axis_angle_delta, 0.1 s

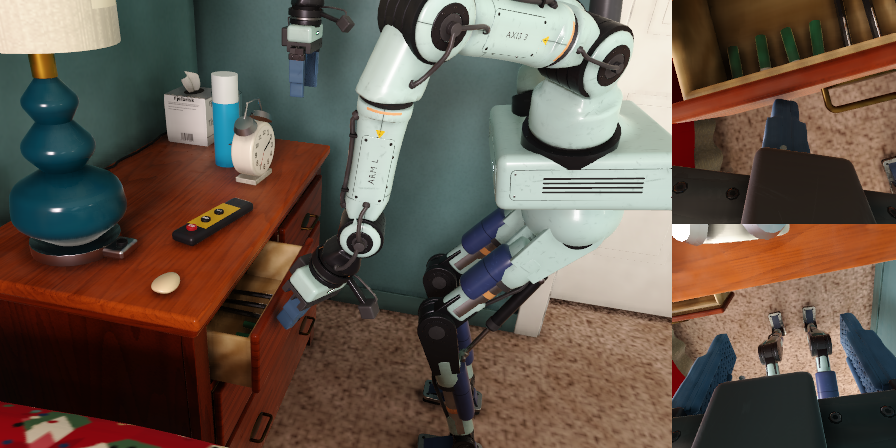R 429 -18 379, 0 0 -100, 0 -100 0, 94. L 336 381 84, 51 -5 -86, -40 -90 -19, 0. Camera 126 1066 630, 17 -87 -46, -97 -22 5

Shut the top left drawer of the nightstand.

right position: 0.0 0.0 0.0
left position: 4.5 0.0 -0.4; rotation: -0.09 -1.00 0.00 9.7
